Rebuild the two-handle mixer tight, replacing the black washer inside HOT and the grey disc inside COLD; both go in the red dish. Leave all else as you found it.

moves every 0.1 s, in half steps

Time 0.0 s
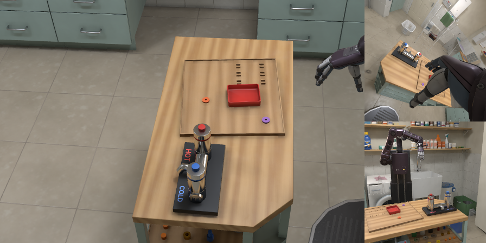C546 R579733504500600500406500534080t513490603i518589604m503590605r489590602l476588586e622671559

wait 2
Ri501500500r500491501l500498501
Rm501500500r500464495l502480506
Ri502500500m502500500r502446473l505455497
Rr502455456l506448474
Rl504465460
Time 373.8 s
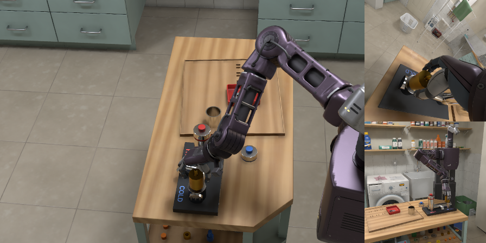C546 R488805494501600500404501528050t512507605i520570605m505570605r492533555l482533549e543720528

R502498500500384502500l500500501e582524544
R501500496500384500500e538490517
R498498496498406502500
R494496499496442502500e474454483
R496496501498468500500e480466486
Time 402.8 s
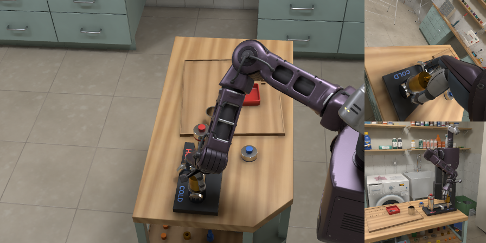C546 R488805494500600500464500593071t512496604i520581605m505581605r492534552l482533546e527720515

R502484498500496500500
R502464498500490500500l500500501e506458499
R502444500500484500500r500500502l501500501e514438502
R502434504500480500500l501500501e525436509
R506438517500478500500r500500502l500500501
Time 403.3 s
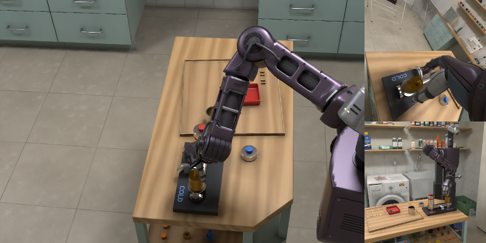C546 R488795495499600500454500589070t512498605i520581605m505581605r492534554l482533548e530710516

R509450539500478500500l500500501
R514466563500476500500l500500502
R517476583500472500500e600508570
R520484596500468500500e623540581
R522490608500464500500e637558575
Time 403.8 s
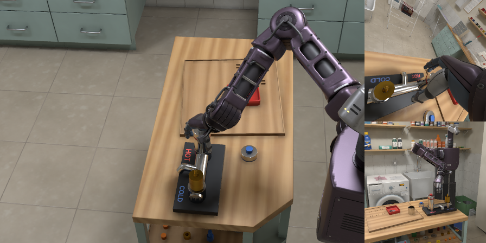C546 R492788514500600499434500575070t512498605i520581605m505581605r492534555l482533550e551708530

R525494614502464500500e639560559
R525498616502462500500e628560540
R524500612502464500500e610554524
R523500614502464500500e588546513
R522510608502464500500e561526504
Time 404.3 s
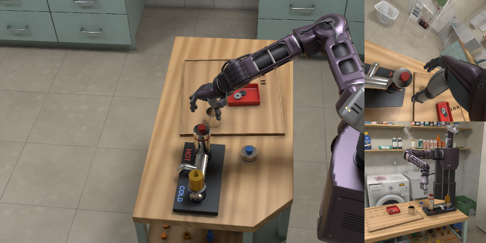C546 R498788543500600500414501552070t512498605i520581605m505581605r492534555l482533550e580722539

R521528598500464500500e537524503
R517550587500464500500
R518570578500466500500
R513578569502466502500
R512574559502470502500
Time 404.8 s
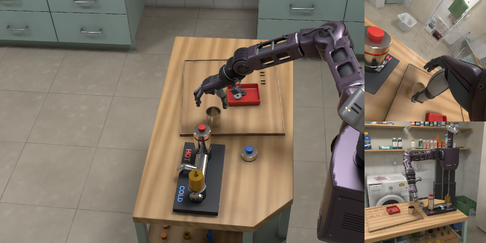C546 R502802563500600499403501525070t512498605i520581605m505581605r492534555l482533550e582728539

R508560545502476502500
R506544531502482502500
R504524516502488500500
R502508504
hold
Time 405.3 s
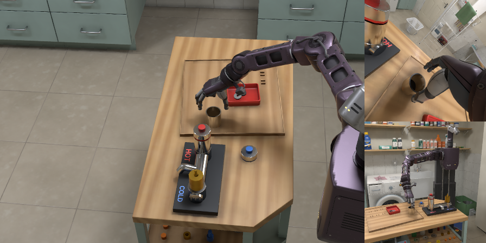C546 R503811570500600500401500514070t512498605i520581605m505581605r492534555l482533550e577735539

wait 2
R500500498
R500512498
R500524498
R499532496
R499532496
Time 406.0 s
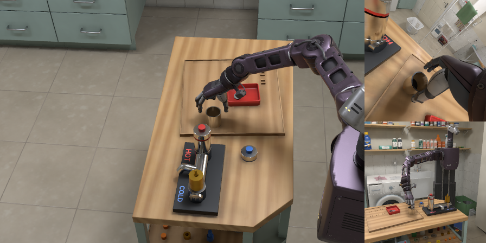C546 R503815570500600500401500514070t512498605i520581605m505581605r492534555l482533550e575738538

R499528496
R502520498
R501512496
hold
hold
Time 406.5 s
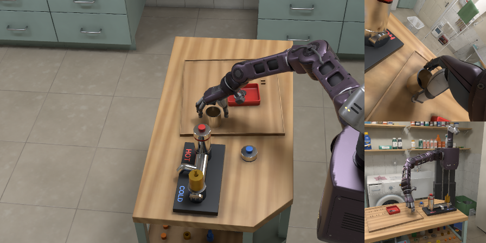C546 R503820570500600500401500514070t512498605i520581605m505581605r492534555l482533550e574741537

hold
hold
hold
R500496498
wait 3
Rt500504500i500495500m500495500
hold
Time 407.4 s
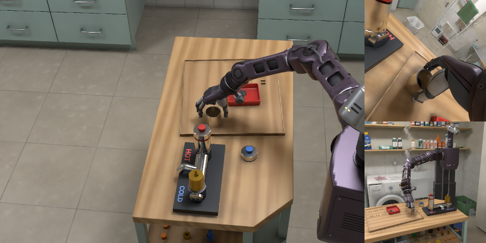C546 R503819570500600500401500514066t513500605i520578605m505579605r492534555l482533550e574741537

Rt500504500i500495500
Rt500504500i500495500m500495500
Rt500504500i500495500m500495500
Rt500504500i500495500m500495500
Rt500504500i500495500m500495500
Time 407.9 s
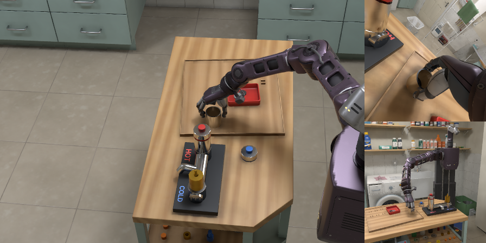C546 R503819570500600500401500514053t513506605i520571605m505571605r492534555l482533550e574741537

Rt500504500i500495500m500495500
Rt500504500i500495500m500495500
Rt500504500i500495500m500495500
Rt500499500i500501500m500495500
Rt500505500i500498500m500498500
Rt501514498i499494499m500495498r500500498l500500498
Rt501524496i499489498m500491497l501500498
